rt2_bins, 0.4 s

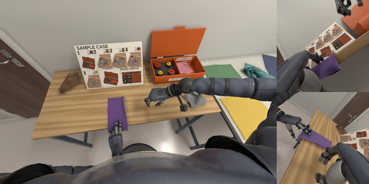R 375 -131 953, 3 14 -99, 17 97 14, 28, tips 15 25 124, 23 68 125, 6 69 125, -10 40 66, -22 39 60. L 293 85 822, 82 0 -57, -57 1 -82, 96, tips 15 9 124, 24 -102 125, 6 -103 125, -10 -40 66, -21 -39 59. Base. Head -8 58. Camera 118 -10 1526, 52 -7 -85, -14 -99 0

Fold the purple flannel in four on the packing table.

0 128 128 128 128 128 128 180 128 128 128 128 128 128 128 128 128 128 128 128 128 128 128 125 128 123 128 128 128 0 128 128 128 128 128 128 128 128 128 128 128 128 128 128 128 128 128 128 128 128
